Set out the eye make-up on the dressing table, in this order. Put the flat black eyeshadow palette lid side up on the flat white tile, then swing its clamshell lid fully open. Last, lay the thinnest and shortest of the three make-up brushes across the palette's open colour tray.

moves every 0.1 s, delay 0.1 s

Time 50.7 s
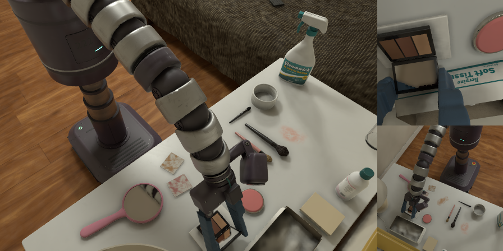C554 R534677295533585459578500563072e471583367

R501499503500500501500
hold
hold
R500498500497500498500
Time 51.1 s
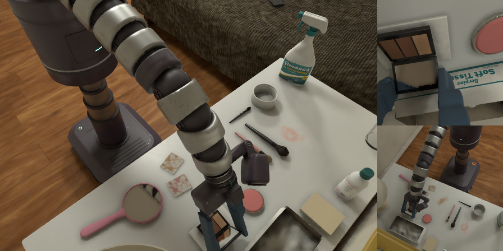C554 R534678296532586460578500563072e472585367

R499497501495500496527
R498498503496500497500
hold
hold
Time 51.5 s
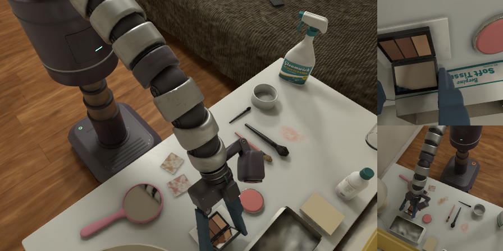C554 R534677296536582455577500563099e472581368

R500499501
R503498504
R505496508
R500490511502500501500
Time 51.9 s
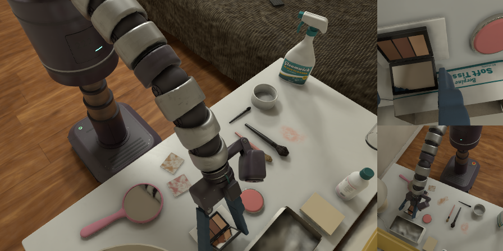C554 R535677297536582456578500563100e472581368

R491485514504500503500
R485477517506500505500
R483473520507500506500
R486479517506500505500
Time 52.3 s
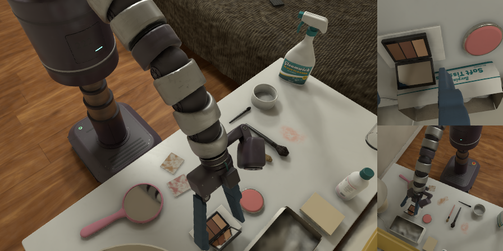C554 R531670304532586461578500563100e472570370

R491483511505500504500
R495493507
R498496503
hold
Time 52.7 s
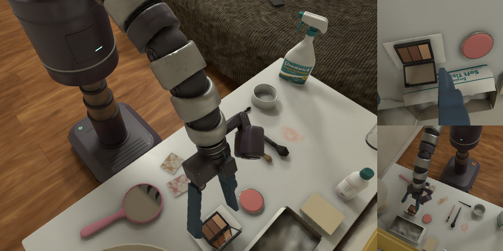C554 R528665308528590465578500563100e472561371

hold
hold
hold
R500498501
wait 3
R500497507498493503509
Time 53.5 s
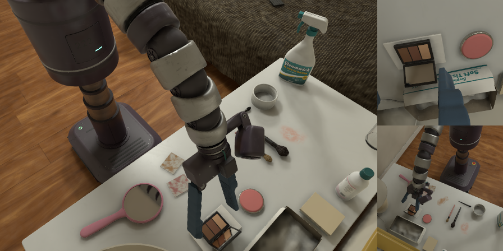C554 R528665308528590466578500563100e472561371

R501497514496486506500
R501496521494478509500
R502496525493473511500
R502496528493469513500
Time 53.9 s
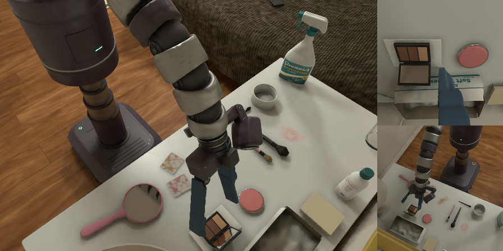C554 R528665313527590466563510577109e473558374

R502497531494468515500
R502497532495468516500
R502497531497467516500
R501497530498468516500e506501509
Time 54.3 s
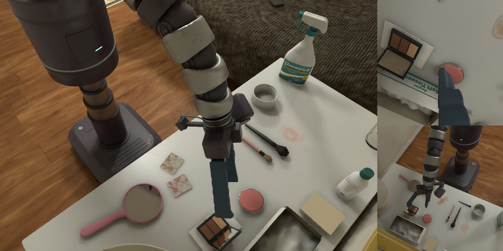C554 R530664326523592468517529594109e475555381

R502496530499468515500
R502497532500467516500
R501497531500467516500
R502497530501468514500
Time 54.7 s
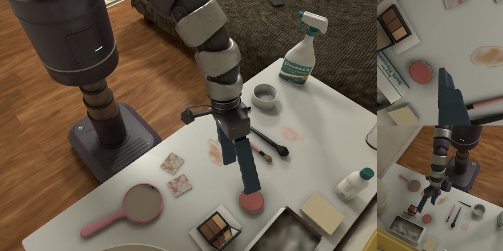C554 R530663340514596475462529588109e477555386

R501499532503466514500
R501499530503467514500
R501498530503467513500
R502499531504467512500
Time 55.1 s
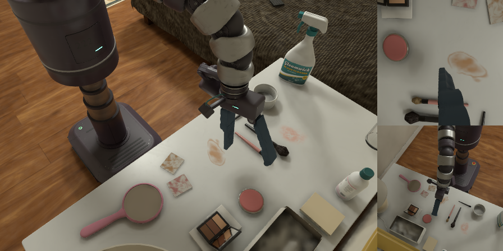C554 R531663353505598481419515557109e480559390

R501501531505467511500
R501501531505466511500
R501502530505466510500
R501504530506466508500
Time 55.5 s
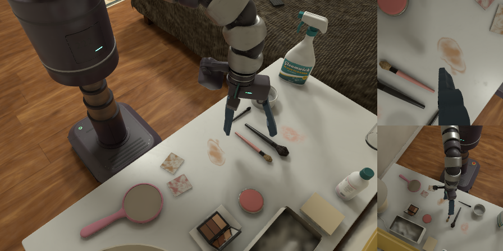C554 R532663366496599487400497508109e484563394

R501504529505466507500
R501505528505467506500
R502506524504472505500
R501505517503479503500
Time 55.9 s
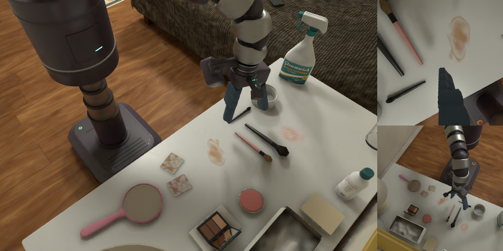C554 R533666379490599491411487457109e488567400

R500502511502486501500
R500500506501493500500
Re506491501
hold
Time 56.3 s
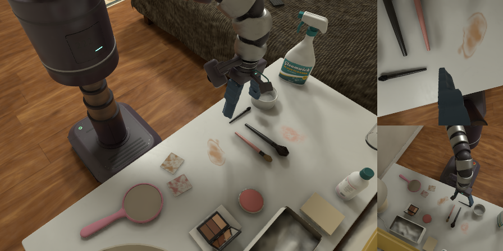C554 R534668384489599492424486437109e489568403

hold
R499501503
R500506505500501500500
R501511505
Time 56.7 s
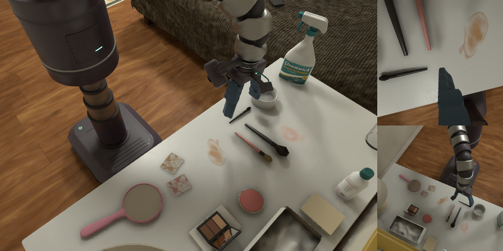C554 R534669385489599492424487437109e490565403

R500513503
R499515501
R500516501
R502514502
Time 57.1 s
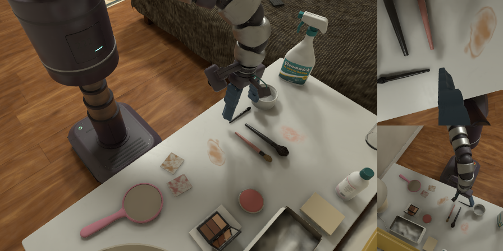C554 R534675386489599492423486437109e492570404

R503511504
R504508505
R504506505
R503505503e508499503
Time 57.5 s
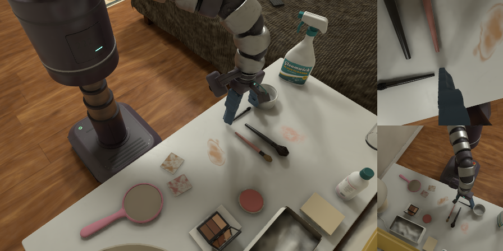C554 R536681387489599492423486437108e494575405

R501505501
R500502501
hold
hold
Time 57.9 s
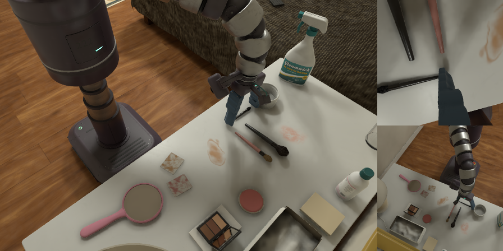C554 R537684388489599492423486437108e496575406

R499498500
hold
R499499500
R499500501
R499500501
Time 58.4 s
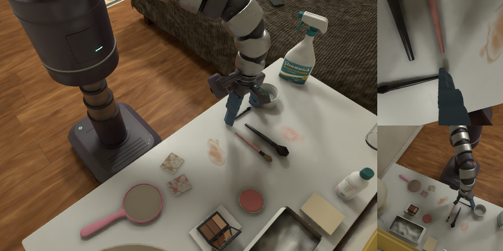C554 R537684388489599492423487437109e496575406

R499500500
R499501500
hold
R499500500
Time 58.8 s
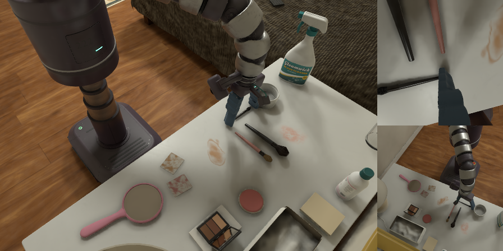C554 R537685388489599492423487437109e496576406

R499500500
R499500500
R499500500
R499500500
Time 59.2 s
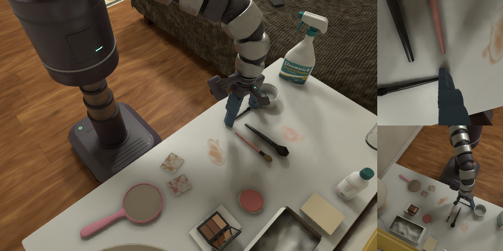C554 R537686388489599492423487437109e496577406

R499498500
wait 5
R499498500500500500492
hold
hold
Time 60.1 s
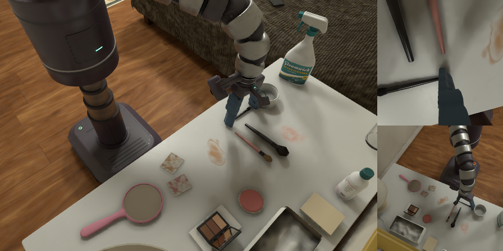C554 R537686388489599492423486437109e496577406

hold
hold
R499499501500500500497
hold
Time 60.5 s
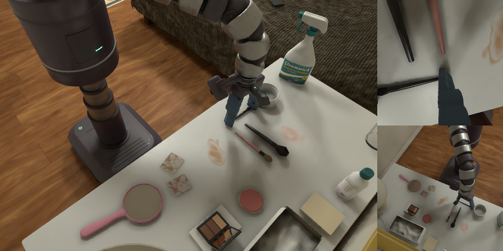C554 R537686388489599492423487437103e496577406

hold
R497490498
R494481494
R491471485
R488466476500501500500
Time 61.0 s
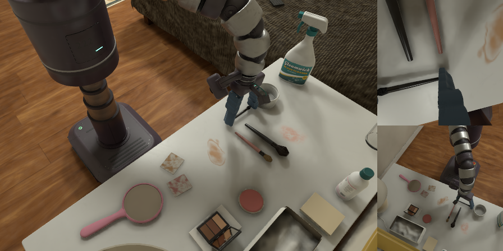C554 R536682387490599492423487437103e495573405

R486470466498501499500
R483480458497500498500
R482490453495500496500
R480495449492500494500
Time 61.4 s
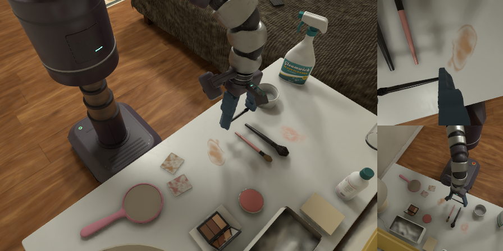C554 R530671373491599489423487438103e489563398

R480499450491500493500
R481499450490499492500
R480499450489499492500
R481499451489499492500
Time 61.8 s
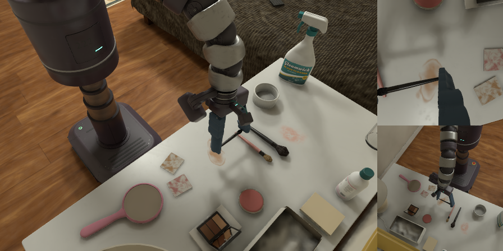C554 R522670350501597477422487439103e480558392

R481499451490499492500
R481498451491499493500
R480499451493500495500
R482499453496500497500
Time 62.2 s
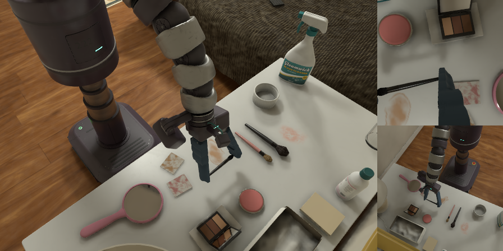C554 R513671328512593464421487441103e471557385

R481499451497501497500
R483500452
R488506459
R496510465
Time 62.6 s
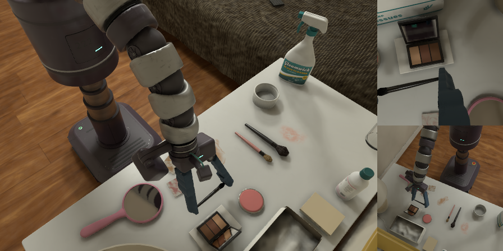C554 R505671307514591461420488442103e461563371

R503514476
R507514484
R509513489
R507511493499500500500
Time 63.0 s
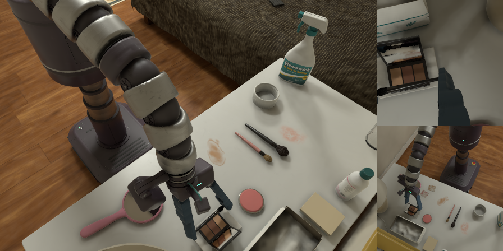C554 R505677294514591461420488442103e458577363

R505504497e507508500
Re507499500
R500498501
hold
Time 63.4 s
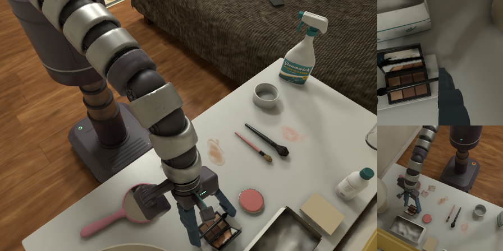C554 R507680292514591461420488442103e460582362

hold
R501500501
R501501501
R501501501
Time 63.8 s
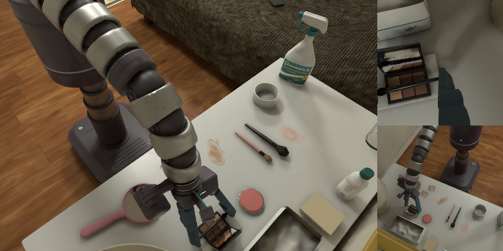C554 R507681292514591461420487442103e460582362

R501500501
R500501501
hold
R500500502
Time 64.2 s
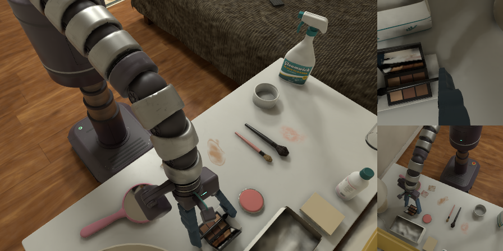C554 R507682292514591461420487442103e460583362

R500500502
R500501501
hold
R499498501
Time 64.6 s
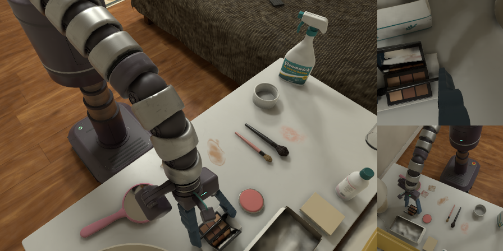C554 R507682292515591461420488442103e460584362

hold
R500498501
hold
hold
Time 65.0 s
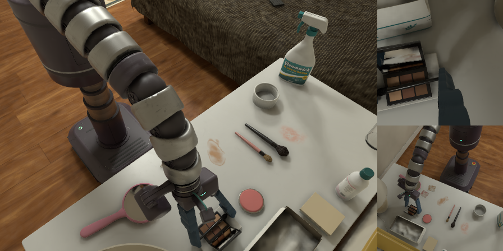C554 R507682292515591461420488442103e460584362

hold
R500498501500500500510
hold
hold
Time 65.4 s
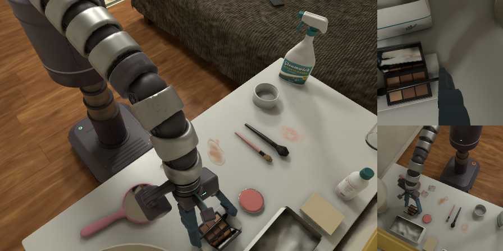C554 R507682292514591461420488442112e460584362

hold
R498495501
R495488502
R491477508
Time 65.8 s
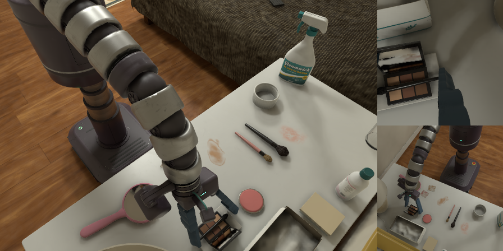C554 R507682292514591461420488442113e460583362

R487465516
R486460522e480465512
R484463525501500500500
R483466528
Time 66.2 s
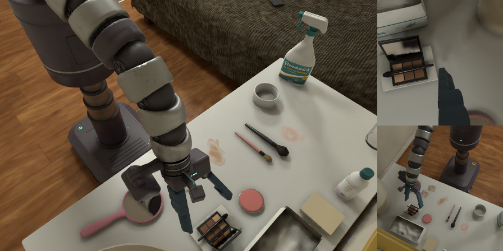C554 R501668299515590459419487442113e456567366

R485473525
R491480518e498478514
R495489511e501487507
R499494504e501496499
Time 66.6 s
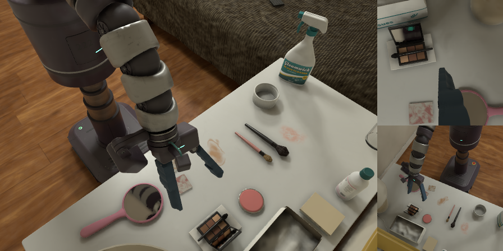C554 R496658308515590460420488442113e452553376

R500498502e500500498
Re499502497
hold
hold
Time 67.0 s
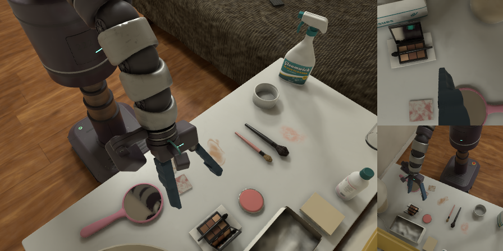C554 R496657308515591461420488442113e452552376

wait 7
R500498502
hold
hold
R500498501
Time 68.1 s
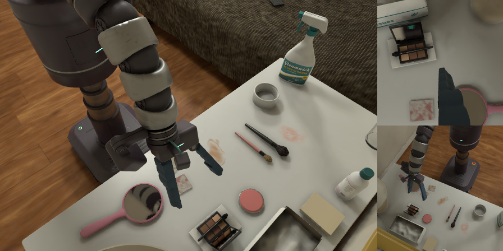C554 R496657308515591461420488442113e452552376

hold
hold
hold
hold
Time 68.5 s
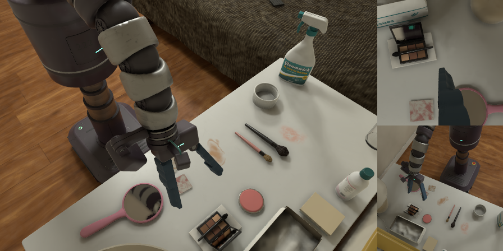C554 R496657308515591461420488442113e452552376

hold
hold
hold
hold
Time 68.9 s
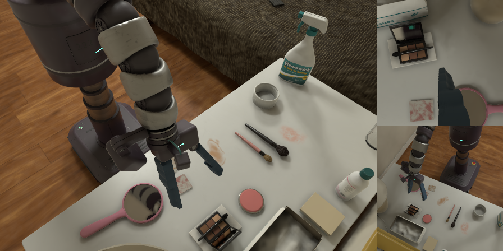C554 R496657308515591461420488442113e452552376

done
